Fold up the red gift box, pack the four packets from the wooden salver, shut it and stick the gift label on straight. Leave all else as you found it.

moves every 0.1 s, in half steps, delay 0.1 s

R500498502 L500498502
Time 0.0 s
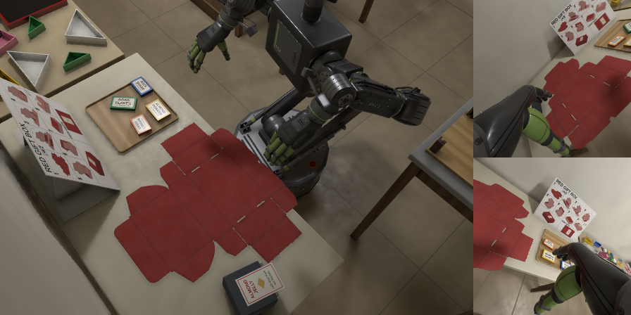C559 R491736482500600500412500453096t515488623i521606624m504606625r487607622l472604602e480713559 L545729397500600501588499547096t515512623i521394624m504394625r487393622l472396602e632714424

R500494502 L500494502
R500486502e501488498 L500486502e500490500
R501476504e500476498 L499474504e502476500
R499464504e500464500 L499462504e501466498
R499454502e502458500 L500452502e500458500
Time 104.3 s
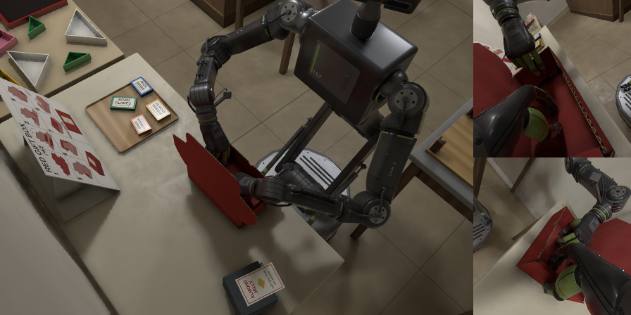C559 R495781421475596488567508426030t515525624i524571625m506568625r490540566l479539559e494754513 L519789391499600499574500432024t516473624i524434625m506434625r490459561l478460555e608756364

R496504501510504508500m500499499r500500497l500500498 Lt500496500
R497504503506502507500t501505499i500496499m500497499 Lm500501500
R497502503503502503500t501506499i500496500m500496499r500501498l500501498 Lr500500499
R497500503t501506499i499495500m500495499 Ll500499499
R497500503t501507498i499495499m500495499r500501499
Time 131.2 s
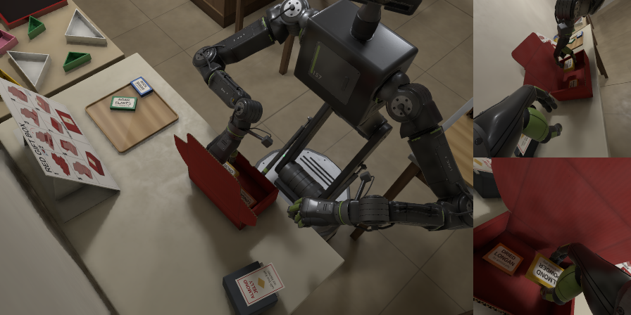C559 R503778404500600500426500432050t515514624i523579625m506579625r490543556l478541551e490746490 L559755358483598505594518471030t515476624i523431626m506431625r490460566l478461559e659737356

R499556504
R499534504
R500518502
R501510504e499498502
R499504502
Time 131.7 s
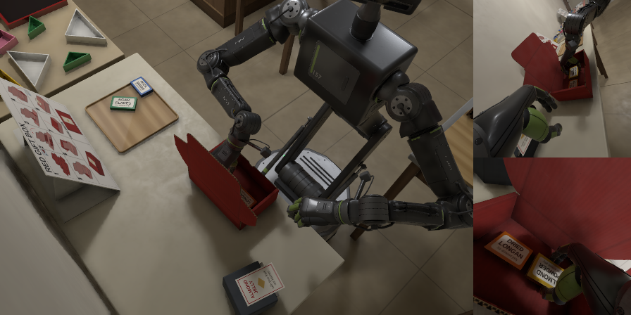C559 R503788405500600500426500432050t515514624i523579625m506579625r490543556l478541551e492750492 L559755358483598505594518471030t515476624i523431626m506431625r490460566l478461559e659737356

hold
R501498504
hold
hold
R500500502
R500504502t502518498i500492499m499490498l500501500
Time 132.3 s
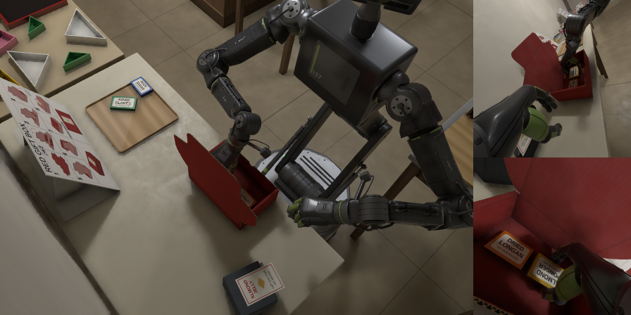C559 R503788405500600500426500432050t515514624i523579625m506579625r490543556l478541551e492750492 L559755358483598505594518471030t515476624i523431626m506431625r490460566l478461559e659737356

hold
hold
R500498502
hold
hold
hold
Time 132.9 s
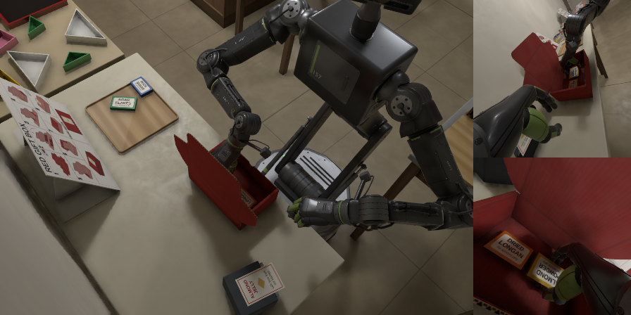C559 R503789405500600500426500432050t515514625i524579625m506579625r490543556l478542551e492750492 L559755358483598505594518471030t515476624i523431626m506431625r490460566l478461559e659737356

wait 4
Rt501513498i500494499m500493498
R500500502t500504500i500498500m500498500
R500502502t500499500i500501500m500501500
Rt500497500i500504500m500503500
R501502504t500495500i500506500m500506500
Rt500493500i500508500m500508500r500499502l500499501
Rt500492500i500507500m500508500r500498506l500499504
Rt500493500i500503500m501507500r500498505l501498504
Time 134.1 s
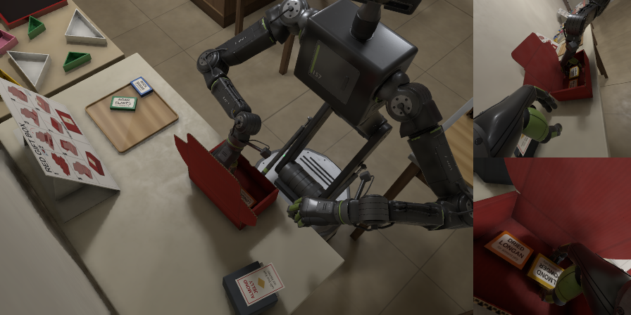C559 R503789404500600500426500432065t515507625i524588625m506586625r490542558l478541552e492750492 L559755358483598505594518471030t515476624i523431626m506431625r490460566l478461559e659737356

Ri500499500r500498507l501498506
hold
R499494502t500504500m500498500r500500504l501499504
R499464502t500512500i499495500m500494500r500501500l501500500
R499428502t501518499i499493500m500490499r500500497l501500497
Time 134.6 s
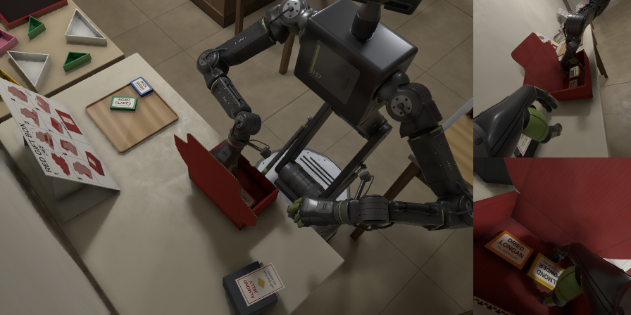C559 R503786405500600500426500432064t515508625i524586625m507587625r490541565l479539558e492749492 L559755358483598505594518471030t515476624i523431626m506431625r490460566l478461559e659737356

R497396505t501517499i499492500m500491500r500500497l501500497
R487386516t500493500i501503500m500503501r500500502l500500502e474448488
R458416548i501506500r500500502e469454534
R429456580502502500500r500500502e470468586
R415482598500508500500r500500502e480478610
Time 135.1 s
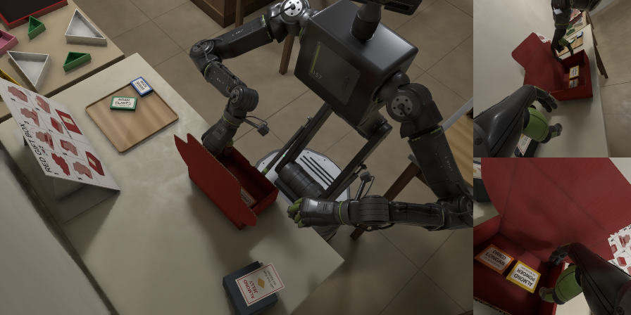C559 R495764414500600500426500433063t515509625i524586625m507586625r490540565l479539559e485738499 L559756358483598505594518471030t515476624i523431626m506431625r490460566l478461559e659737356

R415494604500518500500e491480614
R419500605500534500500r500500501e501480601
R419500603500546500500
R413500598500546500500
R407502591502542500500
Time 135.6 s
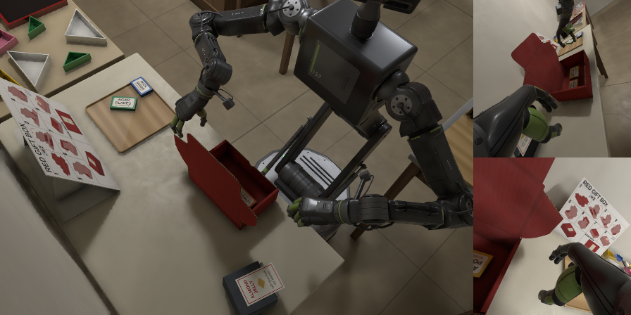C559 R471763441500600499409500459065t515507625i524587625m507587625r490540566l479539559e485733526 L559755358483598505594518471030t515476624i523431626m506431625r490460566l478461559e659736356

R399504581502532500500
R392506572500524500500
R390508571500522502500
R389508569500522502500e505478530
R389506569500522502500
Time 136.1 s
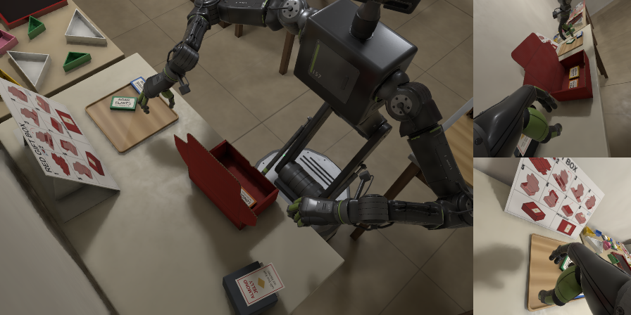C559 R439766463501600500401501486065t515507625i524587625m507587625r490540566l479539559e488727539 L559755358483598505594518471030t515476624i523431626m506431625r490460566l478461559e659737356

R389504569500522502500
R391506567500520500500
R396506563500520502500
R418506552500516502500
R446502532500510502500
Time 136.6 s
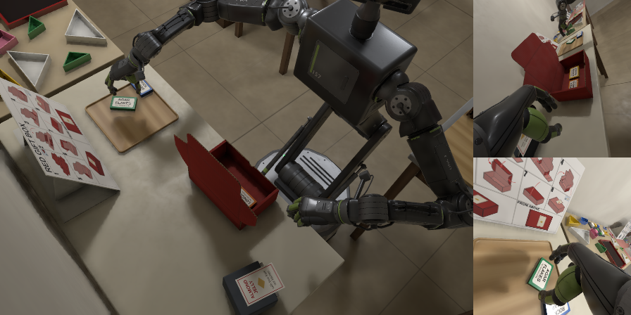C559 R414768479501600500400501502065t515507625i524587625m507587625r490540566l479539559e487726538 L558755358483598505594518471030t515476624i523431626m506431625r490460566l478461559e659737356

R477498514
R497496503
hold
R502498500
R502502500t500493500i500507500m500507500
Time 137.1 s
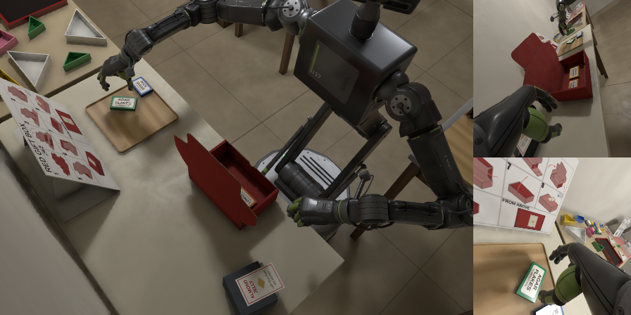C559 R410768481500600500400500504065t515507625i524587625m507587625r490540566l479539559e487726537 L559755358483598505594518471030t515476624i523431626m506431625r490460566l478461559e659737356

R504508499t500484499i500516500m500517500
R504516501t500485499
R504522501i500508499
R506526500
R506528500
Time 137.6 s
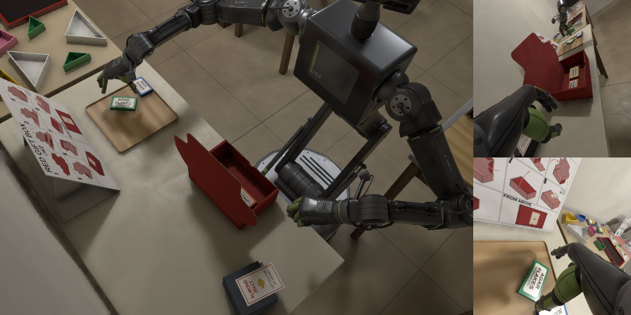C559 R411773481500600500400500504096t515491624i524600626m507603626r490540566l479539559e487728537 L559755358483598505594518471030t515476624i523431626m506431625r490460566l478461559e659737356

R504528501i500503499
R502528501
R504528501500498500500
R504528501
R502526501
